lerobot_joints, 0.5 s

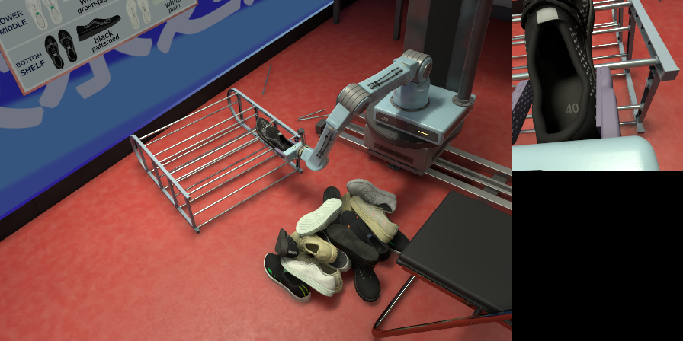R joints 3 78 -19 92 -99 78 -42, 502 -331 253, -25 -96 -12, -97 24 9, 64. Torso joints 9. Base. Camera 1730 757 1593, -50 -55 -67, -66 74 -10
{"j1.pos": 2.9, "j2.pos": 77.9, "j3.pos": -19.4, "j4.pos": 91.8, "j5.pos": -99.3, "j6.pos": 78.4, "j7.pos": -42.1, "grip.pos": 90, "t1.pos": 8.6, "forward.pos": 0.0, "left.pos": 0.0, "turn_left.pos": 0.0}

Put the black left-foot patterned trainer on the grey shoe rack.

{"j1.pos": 2.9, "j2.pos": 77.8, "j3.pos": -19.6, "j4.pos": 92.0, "j5.pos": -99.2, "j6.pos": 78.5, "j7.pos": -42.6, "grip.pos": 76, "t1.pos": 8.5, "forward.pos": 0.0, "left.pos": 0.0, "turn_left.pos": 0.0}
